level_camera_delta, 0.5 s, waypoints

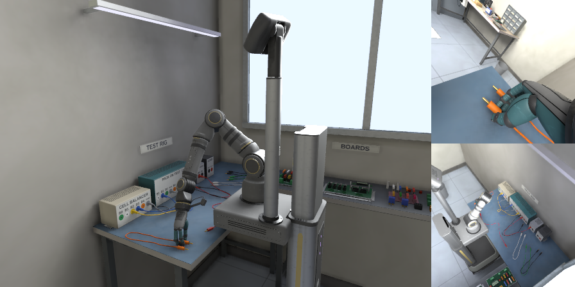R -140 613 984, 10 100 -2, -36 2 -93, 12, tips 13 27 105, 18 50 105, 4 53 105. Base. Camera 625, 0 22 98, 100 2 0

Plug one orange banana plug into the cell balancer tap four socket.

R500504501500500499495t500503499i500501500m500496501 B500500500
